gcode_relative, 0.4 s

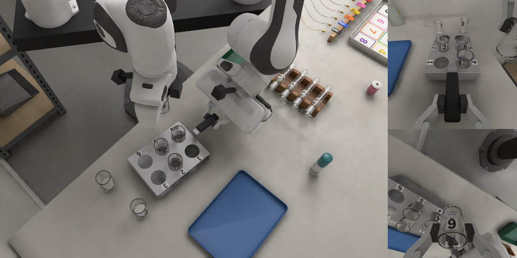R 602 -20 921, 1 0 -100, -93 37 -1, 36. L 646 103 861, 45 -76 -47, -86 -51 0, 20. Camera 1028 -18 1589, -44 9 -89, 17 99 1

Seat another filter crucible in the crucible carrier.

T1 G91 G1 X61.9 Y-31.4 Z24.2 A0.1 B0.1 C3.7 S26.6
T2 G91 G1 X-0.1 Y-0.1 Z0.0 A0.0 B0.0 C0.0 S0.0
